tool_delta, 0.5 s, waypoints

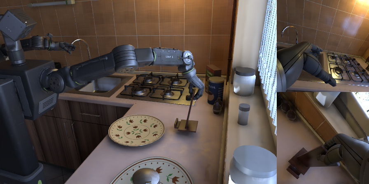R 235 473 984, -23 97 4, 95 24 -22, 2, tips 14 30 104, 18 45 106, 5 44 105, -11 43 101, -23 41 91. L -438 284 1389, 84 54 3, -4 13 -99, 81, tips 13 10 103, 18 -89 104, 3 -89 105, -11 -90 102, -24 -88 86. Camera 681, -3 40 92, 100 7 0

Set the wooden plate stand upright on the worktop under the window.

R498512522505500504498t502534480i498477488m499490495r501499499l500500500 L500500499500500500500
